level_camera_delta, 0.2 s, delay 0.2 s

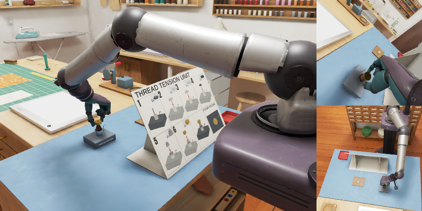R -239 451 913, -1 100 0, 55 0 83, 17, tips 15 23 124, 15 67 125, 6 44 74, -10 40 66, -21 39 59. Base. Camera 546, 0 39 92, 100 1 0

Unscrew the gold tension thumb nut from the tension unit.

R500501498499502499483t501514497i502488496m500500497r500500497l500500497
